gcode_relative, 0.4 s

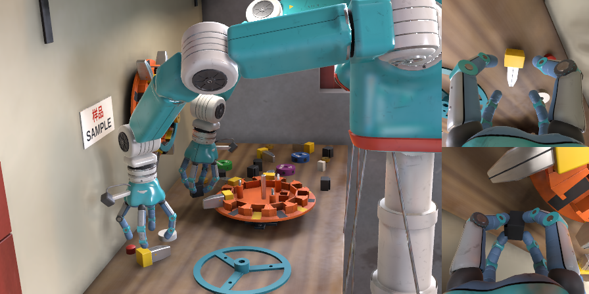R 515 -101 64, 18 2 -98, 10 99 4, 28, tips 0 -20 123, 23 0 122, 0 22 122, -22 0 123. L 541 187 64, 0 0 -100, 98 18 0, 67, tips 0 40 124, 41 0 123, 0 -40 123, -41 0 123. Base. Camera 98 1233 592, 24 -93 -29, -97 -24 -5

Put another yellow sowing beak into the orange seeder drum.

T1 G91 G1 X-52.3 Y12.2 Z37.9 A-2.5 B3.8 C33.0 S13.2
